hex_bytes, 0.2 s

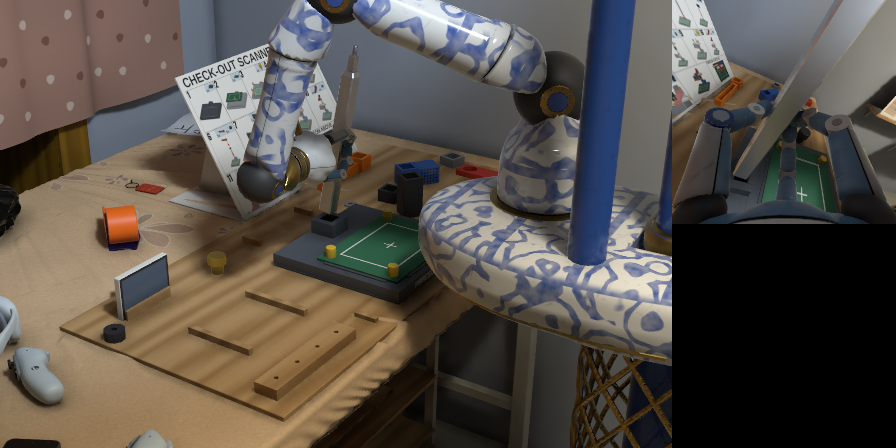R 5 627 1694, 50 9 86, 85 13 -51, 17, tips 0 -23 146, 6 12 141, -6 12 141. Base. Camera 829, 0 42 91, 100 1 0

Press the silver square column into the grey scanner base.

7E980F8077EF7F47FDFC2800800800800800800800800800800800800
